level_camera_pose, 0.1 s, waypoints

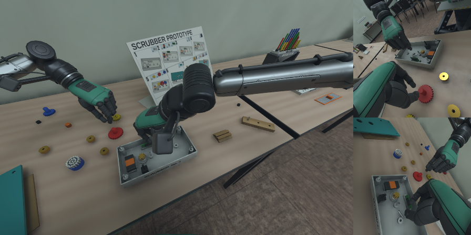R -69 300 191, 0 100 0, -94 0 35, 4, tips 15 33 125, 15 61 126, 6 43 74, -10 41 66, -22 40 59. L -241 297 275, 7 99 -8, -96 9 26, 1, tips 15 -35 124, 16 -59 125, 6 -43 74, -10 -40 66, -21 -39 59. Base. Head 0 26. Camera 372, 0 72 69, 100 0 0
R483575298500600500406500535004t500500500i500500500m500500500r500500500l500500500 L440574319507599492404509526001t500500500i500500500m500500500r500500500l500500500 B500500500 E500500

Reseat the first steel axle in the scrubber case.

R483577298500600500424500565005i500501500r500500499 L440574319507599492404509527002m500500499 E503502
